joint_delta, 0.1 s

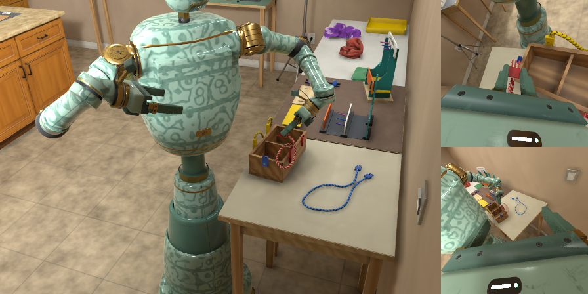R joints 63 54 -31 99 -78 100 -77, 413 -194 568, -7 93 -37, 100 8 0, 110. L joints -53 60 26 119 136 -88 62, 178 323 209, -9 -76 -65, -65 53 -53, 24. Torso joints 528. Base. Camera 1411 -478 1068, -78 33 -53, 41 91 -3

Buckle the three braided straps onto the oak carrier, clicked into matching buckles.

L518517496455551400435476 B500500500
